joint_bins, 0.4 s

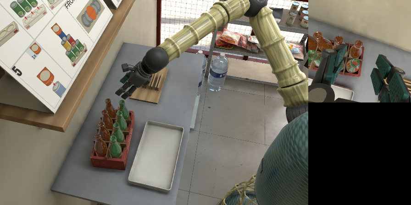R joints 137 33 57 103 -85 -58 62, 825 -85 299, 59 7 -80, 11 -99 -1, 60. Torso joints 527. Camera 468 631 1167, 19 -60 -77, -95 -30 0

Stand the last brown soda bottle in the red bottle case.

145 139 130 149 134 119 134 136 128
